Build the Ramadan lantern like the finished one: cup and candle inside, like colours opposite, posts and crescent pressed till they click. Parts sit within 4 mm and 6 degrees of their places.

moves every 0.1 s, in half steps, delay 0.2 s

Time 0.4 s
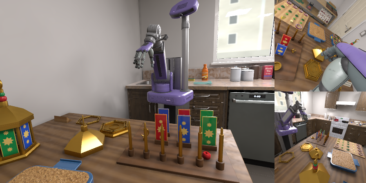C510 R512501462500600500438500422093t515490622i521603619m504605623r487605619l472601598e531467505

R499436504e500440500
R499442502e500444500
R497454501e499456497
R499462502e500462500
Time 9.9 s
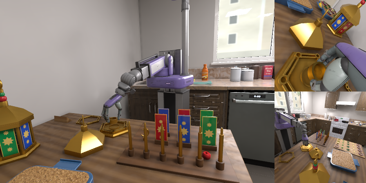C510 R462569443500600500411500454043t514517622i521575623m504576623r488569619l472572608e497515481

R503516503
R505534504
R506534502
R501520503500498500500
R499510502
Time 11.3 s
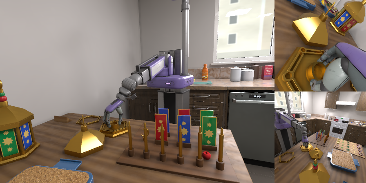C510 R463577443500600500412500453043t514517622i521575623m504576623r488569619l472572608e498521481

hold
Rt500499500i500501500m500501500r500502500l500502500
Ri500501500m500502500r500502500l500502500
Rt500495500i500505500m500505500r500505500l500506499
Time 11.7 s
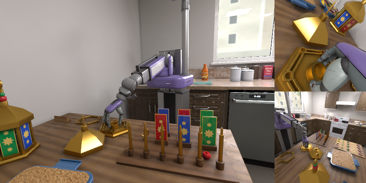C510 R463577443500600500412500453046t514515622i521576623m503577623r488570620l472573608e498521481

Ri500507500m500507500r500510500l500510498
Rr500512500l500509498
Rt500499500l500506498
R501488503m501500500
R501468503t501501500
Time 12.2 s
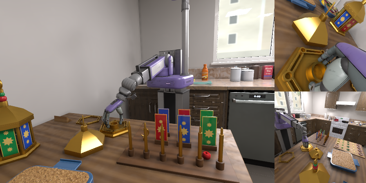C510 R463576443500600500412500453058t514510622i521583623m503584623r488580620l472582606e498521481

R500456513l500501500
R496458528
R493476547
R493492553
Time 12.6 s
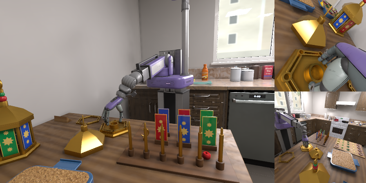C510 R463572443500600500412500453058t515511622i521583623m504584623r488584620l472585606e498517481

R495502543
R497502525
hold
hold
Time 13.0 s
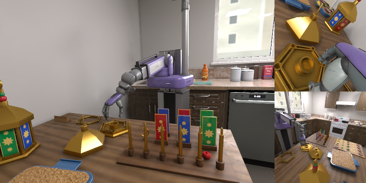C510 R462569452500600500412500453057t515511622i521583623m504584623r488584620l472585605e498515490

hold
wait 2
B499507500
B497518500
B494531500
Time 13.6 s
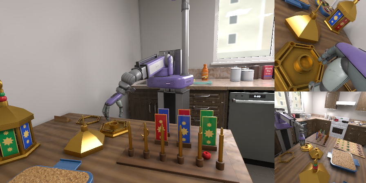C510 R462569453500600500412500453057t515511622i521583623m504584623r488584620l472585605e498515490

B492542500
B491552500
B490558500
B489561500
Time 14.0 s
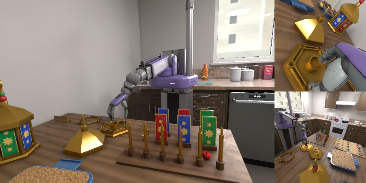C510 R472570447500600500412500453057t515511622i521583623m504584623r488584620l472585605e508515485

B489562500
B489559500
R499500502 B490552500
B492543500
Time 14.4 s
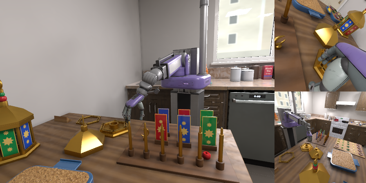C510 R495569435500600500412500453057t515511622i521583623m504584623r488584620l472585605e530515472

B494533500
B497521500
hold
hold
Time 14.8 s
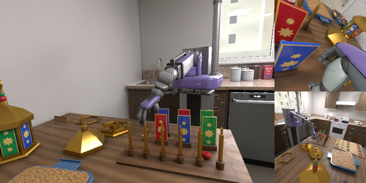C510 R512570426500600500412500453057t515511622i521583623m504584623r488584620l472585605e547515464

hold
hold
hold
hold
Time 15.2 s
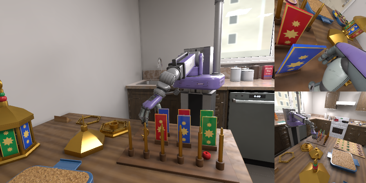C510 R513570425500600500412500453057t515511622i521583623m504584623r488584620l472585605e549515462

R499498502
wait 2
R499478502
R501452503t500502500i500498500m500498500r500499500l500498500
R506420500500502500500t500505500i500495500m500495500r500495500l501495501
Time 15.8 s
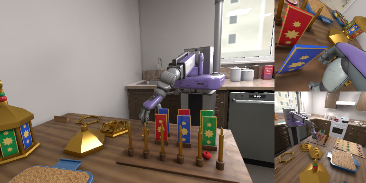C510 R514570425500600500412500453057t515511622i521583623m504584623r488584620l472585605e549515462

R516404497500506500500t500503500i500498500m500499500
R537400492500514500500t500507499i500497500m500499500
R561410486500522500500t499500500m500498500l500504499
R586430481500530500500t500498500m500499500l500501500
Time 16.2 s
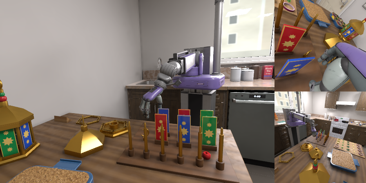C510 R515557424500600500411500455051t515514622i521580623m504581623r488581620l473581606e551504462

R601452476500536500500t500502500i500496500m500497500l500499500
R610474473500542500500t500501500i500499500m500499500l500501500
R615492472500542500500t500503500i500499500m500498500l500499500
R612508474501542498500t500499500i500502500m499500500l500498500
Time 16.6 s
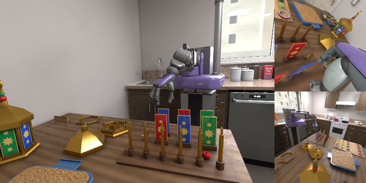C510 R530542421500600500404500472048t515515622i521578623m504580623r488580620l473582606e565493456

R612518475501542498500l500498501
R610530473501542498500t500499500
R608538474501540498500
R603546476501536498500
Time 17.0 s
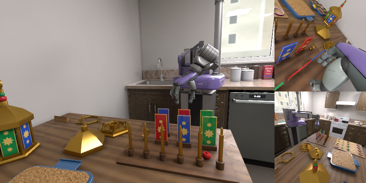C510 R552543415499600500400499500046t515517622i521578623m504578623r488580620l473581606e584493444

R591552478501534498500m501500500
R568550485501526498500
R542544490501516498500
R520526497
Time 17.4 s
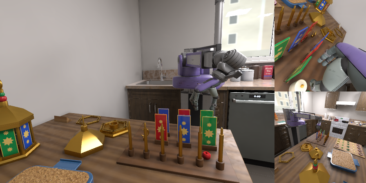C510 R572551410499600500403499525047t515516622i521578623m504579623r488580620l473581607e600500432

R506510500
hold
hold
R497516501
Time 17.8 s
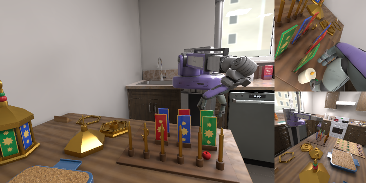C510 R578557409500600500405500532047t515516622i521578623m504579623r488580620l473581607e605505429

R496532499
R496546499
R497546501
R499538502
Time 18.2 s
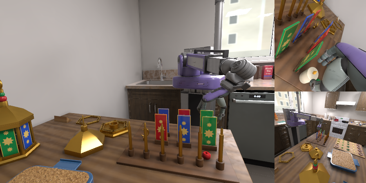C510 R577561408500600500405500531047t515516622i521578623m504579623r488580620l473581607e604507429

R499528502
R499514502
hold
hold
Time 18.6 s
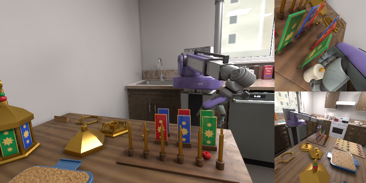C510 R577569408500600500405500532047t515516622i521578623m504579623r488580620l473581607e604514428

Rt500501500i500498500m500498500r500498500l500498500
Rt500505500i500495500m500495500r500495500l500495501
Rm500495500r500495500l500497501
Rt500504500i500495500m500495500r500495500l500497501
Rt500504500i500495500m500495500r500495500l500496500
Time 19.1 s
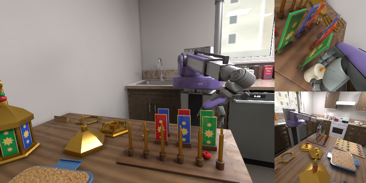C510 R577569408500600500405500531041t515519622i521575623m504575623r488576620l472577607e604515428

Rt500504500i500495500m500495500r500495500l500495500
Rt500504500i500495500m500494500r500494500l500495500
Rt500502500i500499500m500499500r500494500l500494500
Rt500507498i500498499m500499499
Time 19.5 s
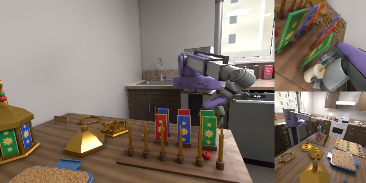C510 R577569408500600500405500531033t515522622i521570623m504570623r488570620l472572607e604515428

Rt501512497i500496499m500498499
R499496502i500495499m500496498
R499480502i500493499m500494498r500499500l500498500
R494466504
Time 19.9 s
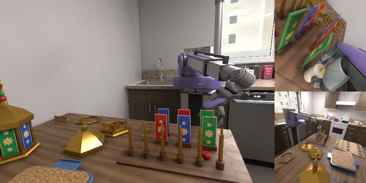C510 R577569408500600500405500531032t515524622i521570623m504571623r488565620l472567608e604515428

R472462517500496500500
R446470535500490500500m500495499
R419476551500482500500
R404480558499478502500
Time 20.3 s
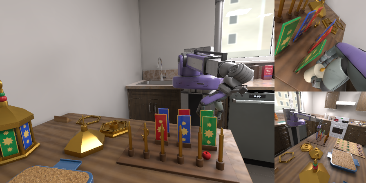C510 R574563410500600500405500530031t516523622i521569623m504570623r488564620l472565608e603511429

R394484561499476502500
R392486560499476502500
R390488559500476500500
R390488555500478500500
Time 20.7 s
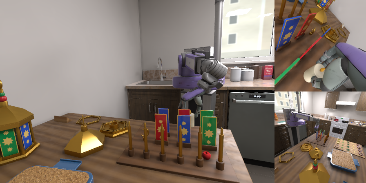C510 R555560421500600500401500515031t516523622i521569623m504570623r488564620l472565608e589507443

R387490552499478502500
R384490549499476502500
R382492541499476502500
R380492536499476502500
